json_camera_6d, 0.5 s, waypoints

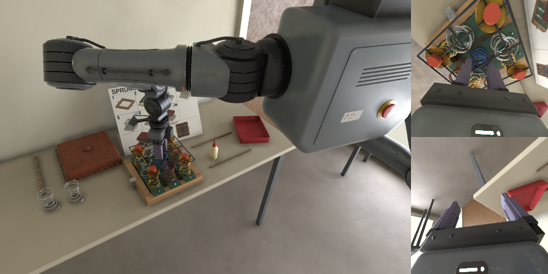R 423 1 1098, -17 53 83, -98 -12 -12, 94. L -166 54 973, -5 78 62, 20 -60 77, 36. Base. Camera 773, 5 -78 -62
{"right": {"position": [0.423, 0.001, 1.098], "rotation": [-0.040, 0.842, -0.538, -0.985, -0.125, -0.122], "gripper": 0.094}, "left": {"position": [-0.166, 0.054, 0.973], "rotation": [-0.978, -0.166, 0.124, 0.201, -0.603, 0.772], "gripper": 0.036}, "base": [0.000, 0.000, 0.000]}

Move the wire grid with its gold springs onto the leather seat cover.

{"right": {"position": [0.424, 0.001, 1.098], "rotation": [-0.040, 0.842, -0.538, -0.985, -0.125, -0.122], "gripper": 0.094}, "left": {"position": [-0.164, 0.041, 0.962], "rotation": [-0.978, -0.168, 0.122, 0.200, -0.602, 0.773], "gripper": 0.000}, "base": [0.000, 0.000, 0.000]}
